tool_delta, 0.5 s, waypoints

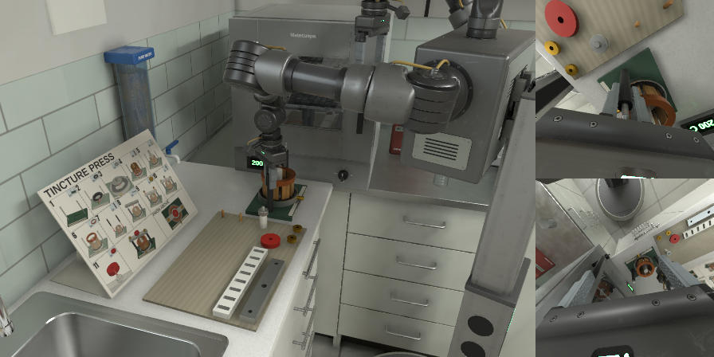R 271 264 1187, 0 100 0, -60 0 -80, 110. L 8 625 1180, 0 100 0, -47 0 88, 19. Base. Camera 1650, 0 46 89, 100 0 0

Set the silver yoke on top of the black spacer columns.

R500500500 L500500482500500500517 B500500500
